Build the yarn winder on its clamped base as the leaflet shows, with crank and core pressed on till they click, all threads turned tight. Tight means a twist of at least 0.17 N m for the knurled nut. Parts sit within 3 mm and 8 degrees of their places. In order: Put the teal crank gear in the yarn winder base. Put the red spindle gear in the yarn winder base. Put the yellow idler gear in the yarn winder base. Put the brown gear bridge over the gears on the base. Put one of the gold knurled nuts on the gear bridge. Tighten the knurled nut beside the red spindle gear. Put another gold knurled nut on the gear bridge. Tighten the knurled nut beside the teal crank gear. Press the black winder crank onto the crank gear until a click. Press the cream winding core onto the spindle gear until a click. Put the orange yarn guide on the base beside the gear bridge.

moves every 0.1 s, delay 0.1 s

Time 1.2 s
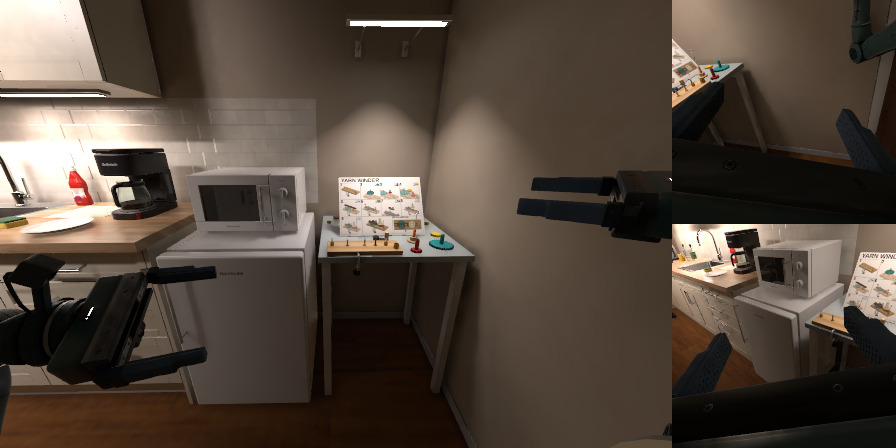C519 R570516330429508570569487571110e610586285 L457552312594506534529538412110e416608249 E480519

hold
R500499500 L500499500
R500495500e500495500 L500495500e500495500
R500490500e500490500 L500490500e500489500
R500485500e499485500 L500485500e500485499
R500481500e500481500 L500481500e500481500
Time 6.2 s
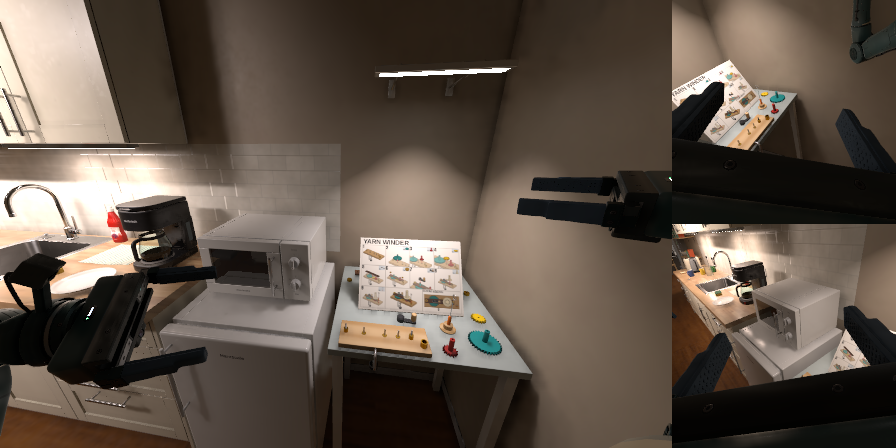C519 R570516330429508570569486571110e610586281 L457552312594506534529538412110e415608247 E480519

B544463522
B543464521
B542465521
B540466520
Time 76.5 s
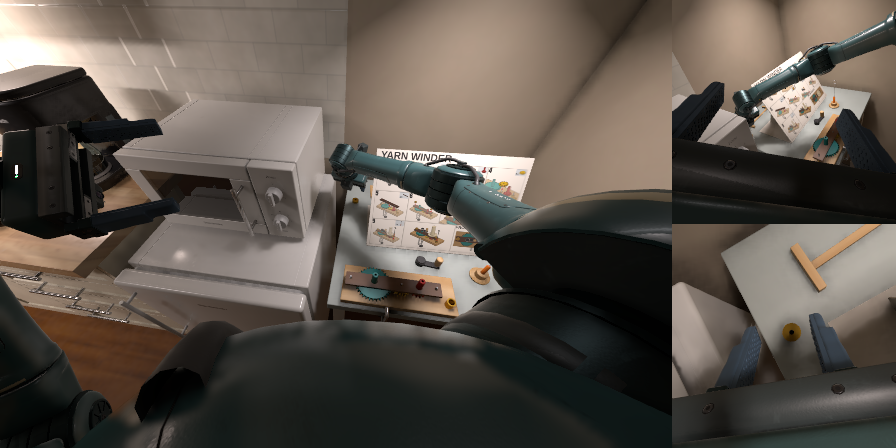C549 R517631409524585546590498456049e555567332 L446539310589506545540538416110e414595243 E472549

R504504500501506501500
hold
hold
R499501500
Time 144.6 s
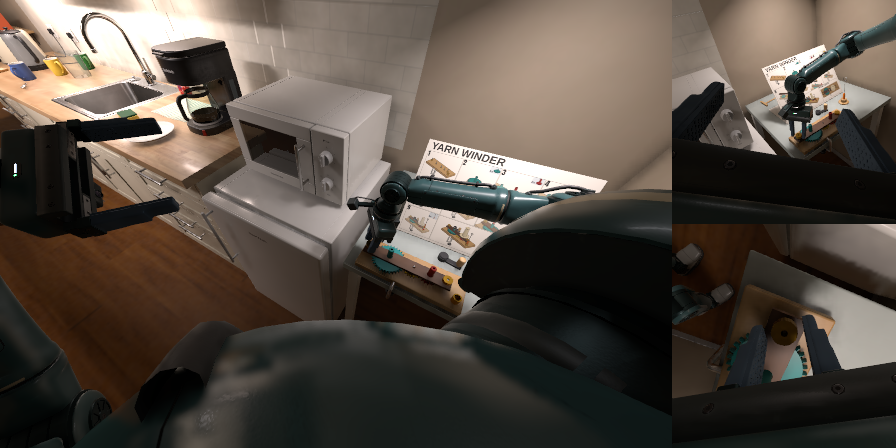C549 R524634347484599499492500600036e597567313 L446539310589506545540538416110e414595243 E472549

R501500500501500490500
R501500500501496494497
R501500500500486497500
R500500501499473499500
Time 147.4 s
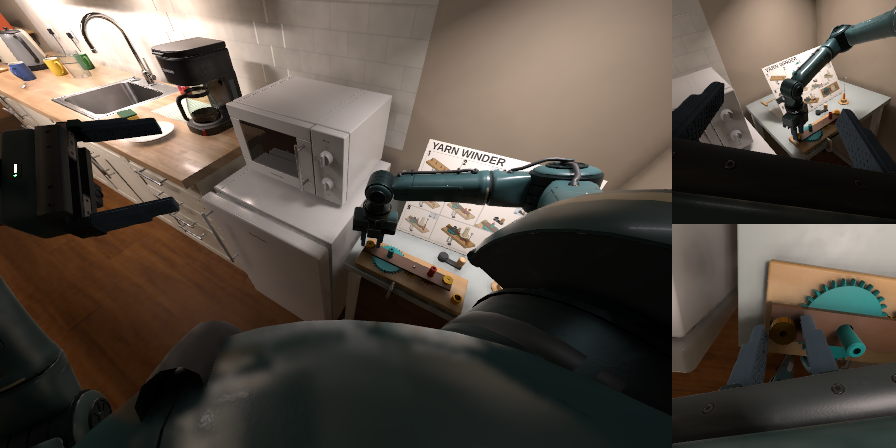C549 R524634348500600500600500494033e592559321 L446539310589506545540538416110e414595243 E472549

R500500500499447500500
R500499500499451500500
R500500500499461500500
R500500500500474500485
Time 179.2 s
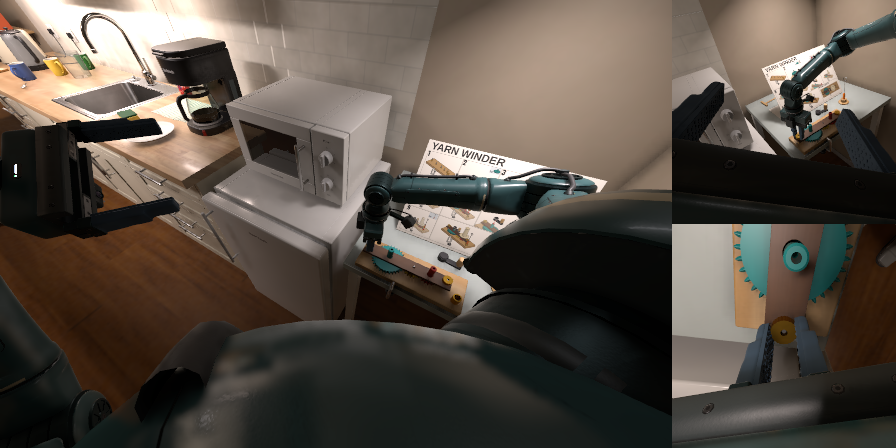C549 R524635347500600499480499402023e592563320 L446539310589506545540538416110e414595243 E472549

R501501501501520500500
R501501501501531500500
R501501501501544500500e500502499
R501501501502551499500
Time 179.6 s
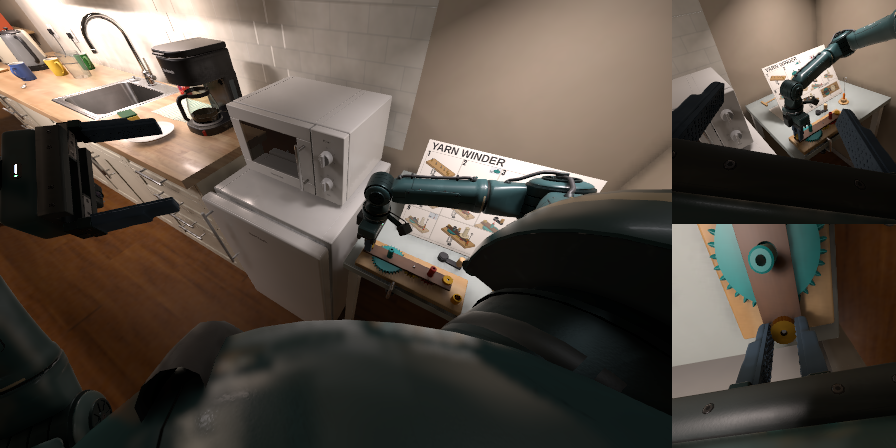C549 R524635348499600499444499417023e592564319 L446539310589506545540538416110e414595243 E472549

R501501501501550499500
R500500500500494500500
hold
hold
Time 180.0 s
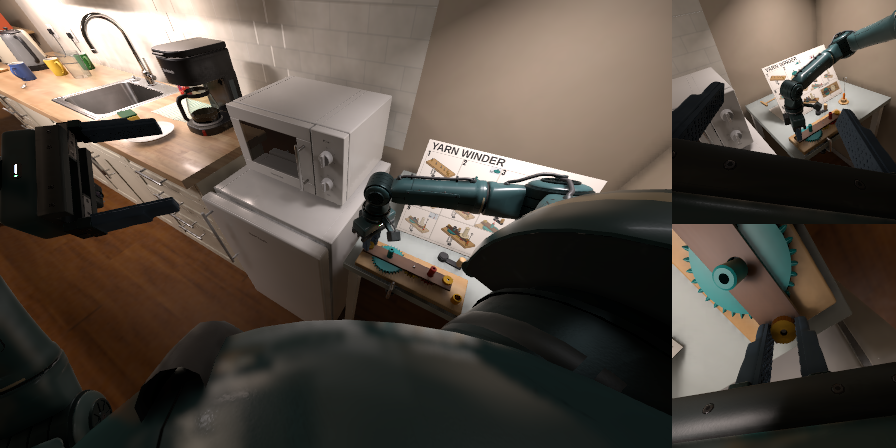C549 R524635347500600500426500433023e592565319 L446539310589506545540538416110e414595243 E472549

R500500500500499500500
hold
R500500500500499500490
R500500500500501500500
R500500500500503500500
R500500500500505500500
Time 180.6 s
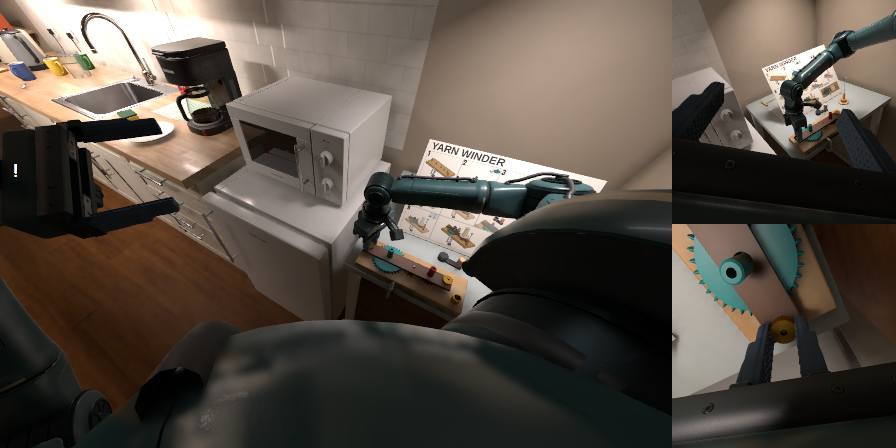C549 R524635347500600500426500432022e592565319 L446539310589506545540538416110e414595243 E472549

R500500500500506500500
R500500500500506500500
hold
R500500500500503500500
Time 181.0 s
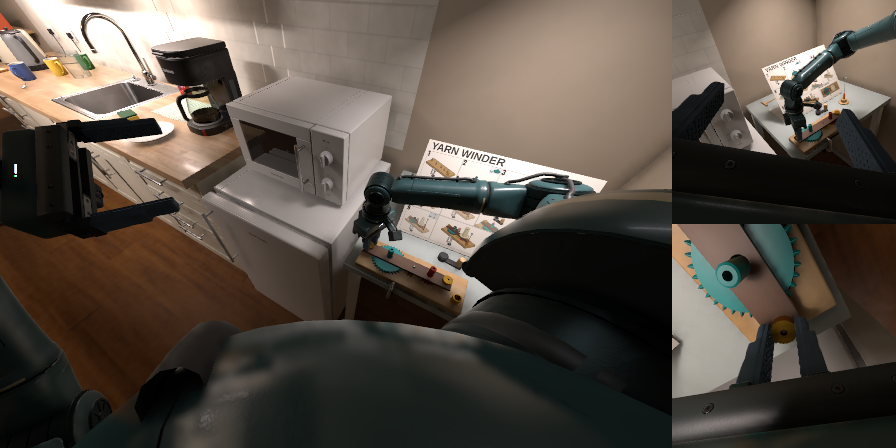C549 R524635347499600500423499437022e592565319 L446539310589506545540538416110e414595243 E472549

R500500500500503500500
R500500500500503500500
R500500500500503500500
R500500500500503500500
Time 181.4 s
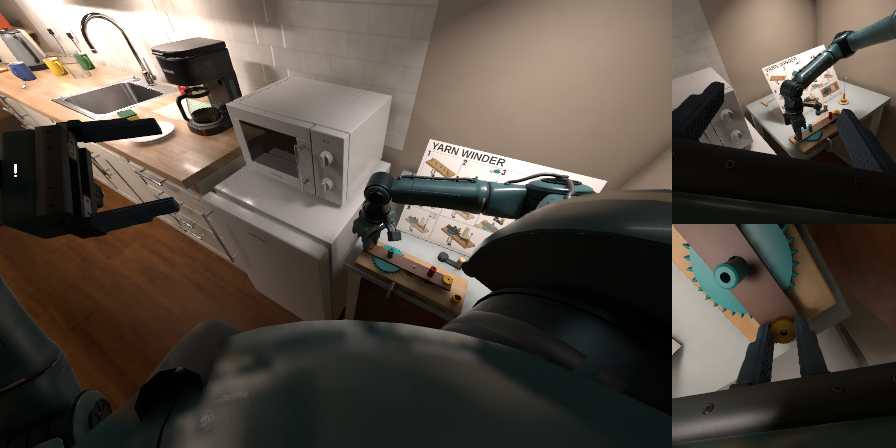C549 R524635347499600500421499439022e592565319 L446539310589506545540538416110e414595243 E472549

R500500500500503500500
R500500500500503500500
R500500500500504500500
hold
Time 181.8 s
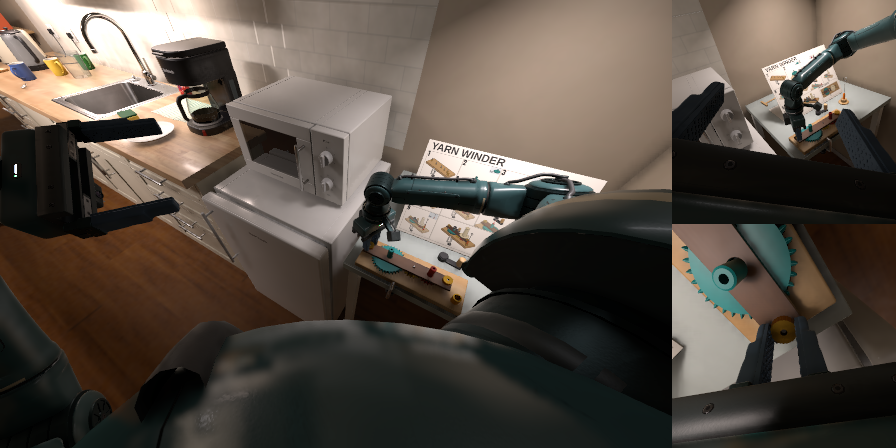C549 R524635348499600499420499440022e592565319 L446539310589506545540538416110e414595243 E472549

R500500500500503500500
R500500500500503500500
R500500500500503500500
R500500500500503500500
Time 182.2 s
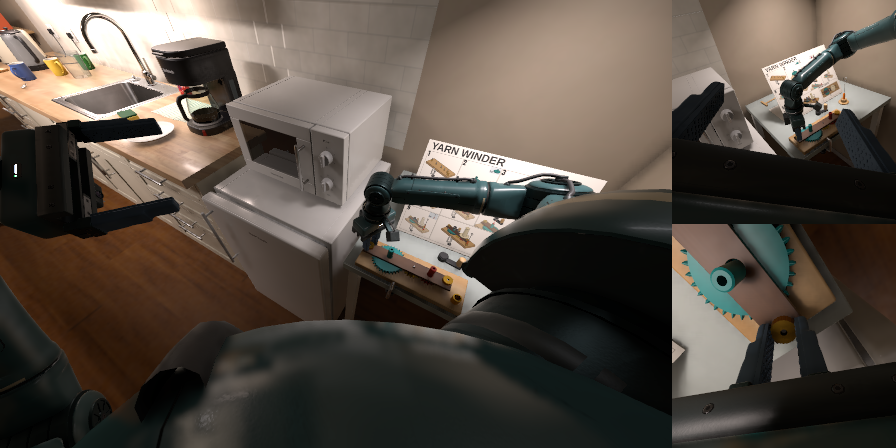C549 R524635348499600499418499443022e592565318 L446539310589506545540538416110e414595243 E472549

R500500500500504500500
hold
R500500500500500500500
hold
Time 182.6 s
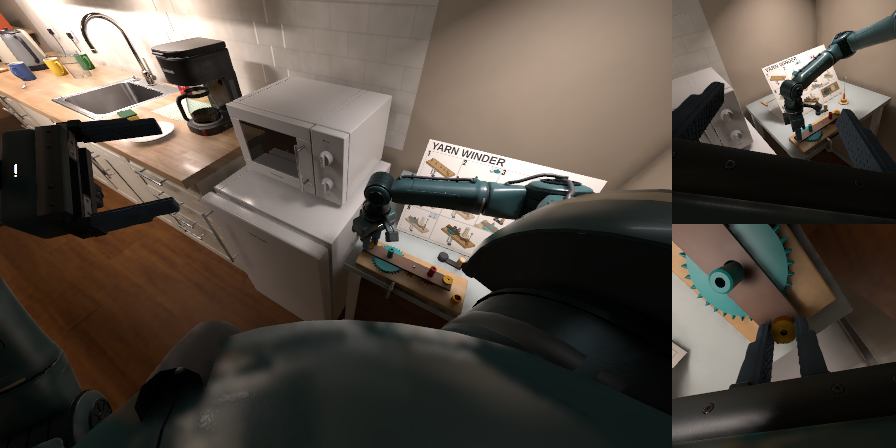C549 R524635348499600499417499445022e592565318 L446539310589506545540538416110e414595243 E472549

hold
hold
hold
R500500500500500500514
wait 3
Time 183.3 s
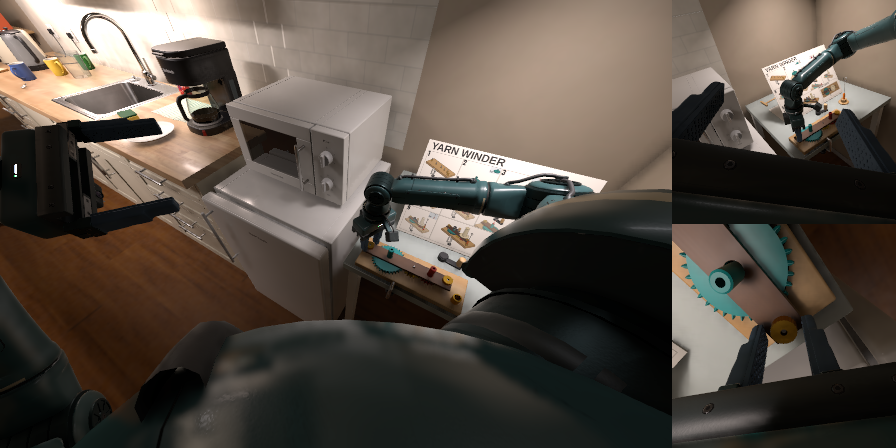C549 R524635348499600499417499445036e592565318 L446539310589506545540538416110e414595243 E472549

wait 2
R500492500
R500483500
R500475500
R500472500500500500516
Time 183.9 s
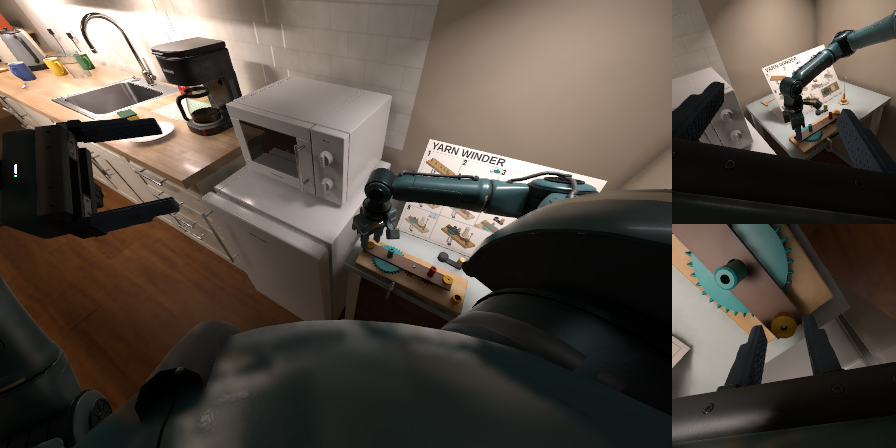C549 R524632347499600499417499445036e592564319 L446539310589506545540538416110e414595243 E472549

R499475500
R500483500
R500492500
hold
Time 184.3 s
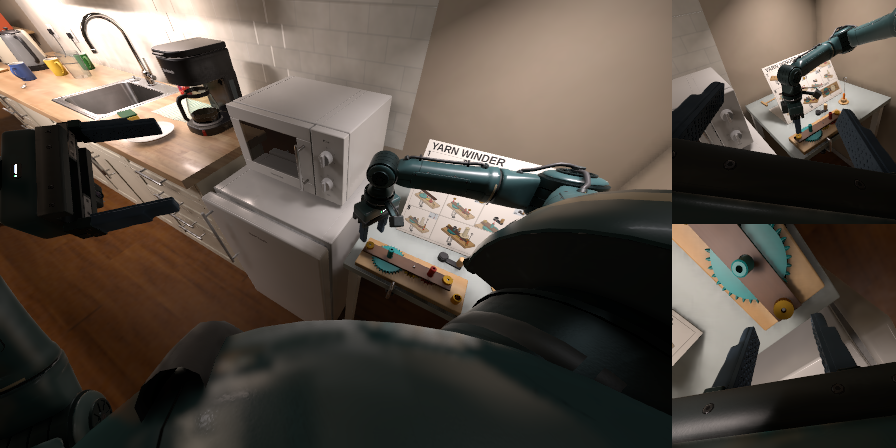C549 R524622347499600500417499444052e594561319 L446539310589506545540538416110e414595243 E472549

hold
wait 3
B500498500
B500492501
B500485501
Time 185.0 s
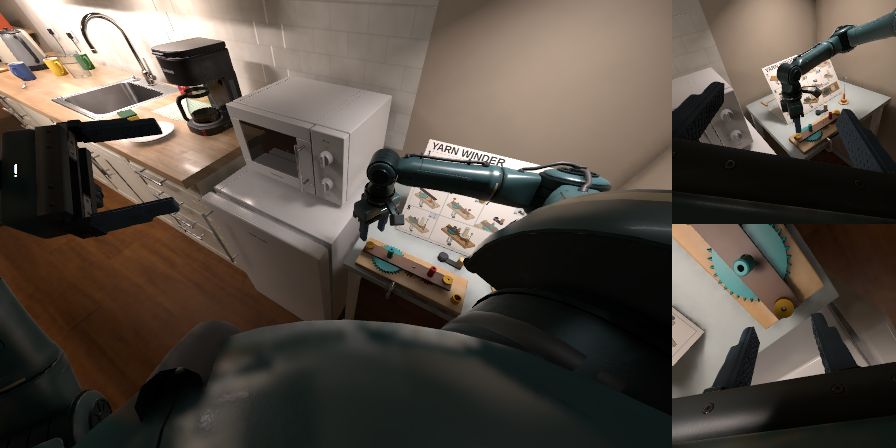C549 R524621347499600499417499444052e594561319 L446539310589506545540538416110e414595243 E472549

B500477501
B499472502
B499469503
B500469502
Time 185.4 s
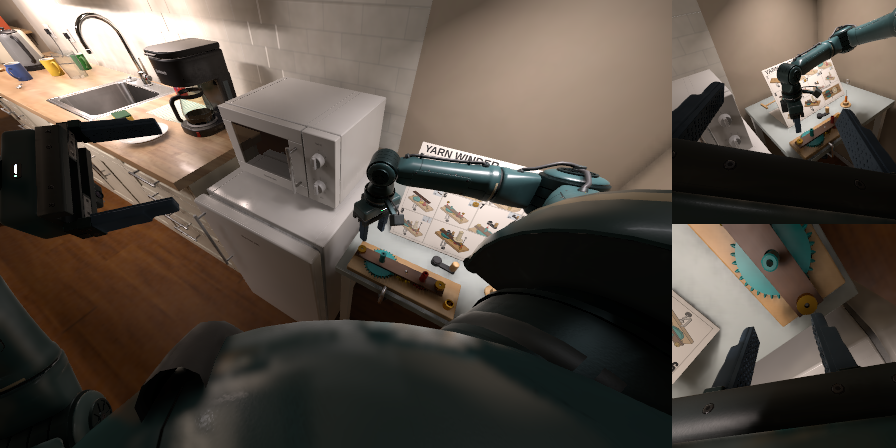C549 R524621347499600499417499444052e594561319 L446539310589506545540538416110e414595243 E472549

B500471502
B500476502
B500482501
B500490500
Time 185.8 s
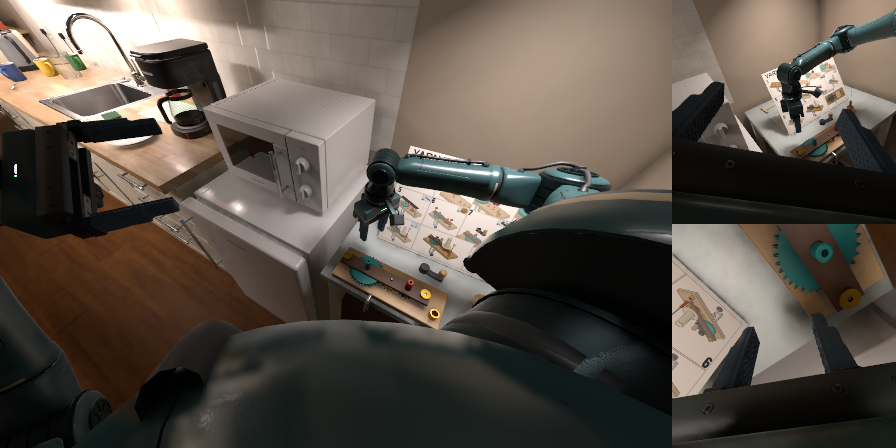C549 R524621347499600499417499444052e593561319 L446539310589506545540538416110e413595243 E472549

hold
hold
hold
hold
